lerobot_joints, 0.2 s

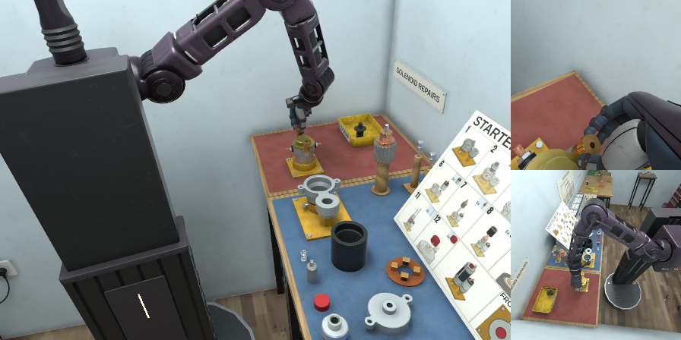R joints 16 127 -96 110 52 33 34, 156 -513 114, 0 0 -100, 100 7 0, 16, tips 13 24 104, 21 54 105, 5 54 105, -8 36 47, -18 35 43. Torso joints 712. Base. Camera -776 -179 645, 81 -16 -56, -27 -96 -11
{"j1.pos": 16.0, "j2.pos": 127.3, "j3.pos": -96.3, "j4.pos": 109.7, "j5.pos": 52.3, "j6.pos": 33.5, "j7.pos": 34.2, "grip.pos": 20, "thumb_x.pos": 12.6, "thumb_y.pos": 24.4, "thumb_z.pos": 104.1, "index_x.pos": 20.6, "index_y.pos": 53.5, "index_z.pos": 105.5, "middle_x.pos": 4.5, "middle_y.pos": 53.5, "middle_z.pos": 104.8, "ring_x.pos": -8.3, "ring_y.pos": 35.7, "ring_z.pos": 47.0, "little_x.pos": -18.4, "little_y.pos": 35.4, "little_z.pos": 42.9, "t1.pos": 711.6, "forward.pos": 0.0, "left.pos": 0.0, "turn_left.pos": 0.0}

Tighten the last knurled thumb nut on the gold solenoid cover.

{"j1.pos": 12.2, "j2.pos": 125.9, "j3.pos": -94.2, "j4.pos": 105.7, "j5.pos": 45.2, "j6.pos": 39.6, "j7.pos": 34.4, "grip.pos": 4, "thumb_x.pos": 13.1, "thumb_y.pos": 27.5, "thumb_z.pos": 103.1, "index_x.pos": 20.1, "index_y.pos": 52.1, "index_z.pos": 105.0, "middle_x.pos": 4.5, "middle_y.pos": 52.5, "middle_z.pos": 104.3, "ring_x.pos": -8.4, "ring_y.pos": 35.8, "ring_z.pos": 46.7, "little_x.pos": -18.1, "little_y.pos": 35.4, "little_z.pos": 43.0, "t1.pos": 711.6, "forward.pos": 0.0, "left.pos": 0.0, "turn_left.pos": 0.0}
